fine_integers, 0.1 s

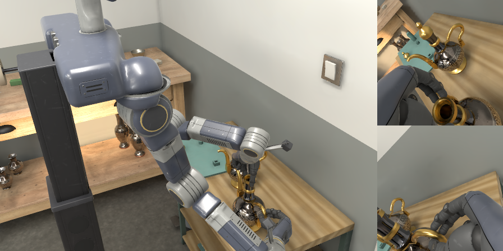R 429 -216 129, 4 97 -26, 100 -4 0, 11, tips 15 34 124, 24 59 125, 6 61 125, -10 40 64, -21 39 58. L 433 -112 207, 1 0 -100, -33 -95 0, 38, tips 15 -20 125, 24 -73 125, 6 -73 125, -10 -40 66, -22 -39 60. Base. Camera -113 -955 969, 33 81 -49, 91 -40 -6
42942,-21585,12896,-14275,-13811,-11003,1113,1533,3406,12402,2371,5929,12509,645,6109,12488,-971,4017,6439,-2095,3898,5755,43314,-11208,20719,-30979,5208,-108,3843,1512,-1965,12456,2415,-7283,12517,595,-7332,12527,-986,-4045,6573,-2156,-3931,5952,0,0,0

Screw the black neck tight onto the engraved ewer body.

42918,-21575,12906,-14272,-13811,-11005,951,1553,3563,12366,2337,5783,12479,643,6117,12486,-976,4020,6460,-2066,3958,5689,43301,-11201,20574,-30978,5286,-83,3394,1563,-2565,12356,2354,-7164,12510,653,-7099,12476,-989,-4055,6531,-2143,-3901,5962,-1,4,-3
